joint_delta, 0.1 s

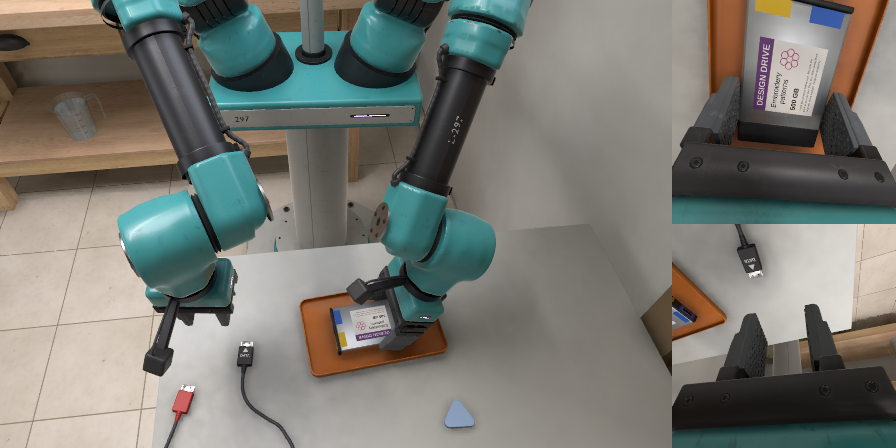R joints -13 51 80 -20 62 -152, 708 -145 118, -12 1 -99, -5 -100 0, 38. L joints -8 52 90 6 34 -79, 681 106 26, 6 -40 -91, -99 -15 1, 74. Camera 1052 19 726, -62 2 -78, 3 100 -1

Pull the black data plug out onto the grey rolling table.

R500500500500500500500 L500500500500500500511
